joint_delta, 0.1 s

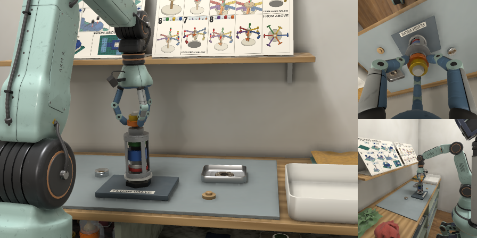R joints 0 6 97 0 67 -44, 439 1 210, 0 0 -100, 71 70 0, 39, tips 0 -27 146, 26 15 146, -22 13 146. Torso joints 171. Base. Camera -663 -463 450, 94 29 -20, 29 -96 -3

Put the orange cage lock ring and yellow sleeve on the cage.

R500503499503501769485t500516493i478487489m520490490 B500500500
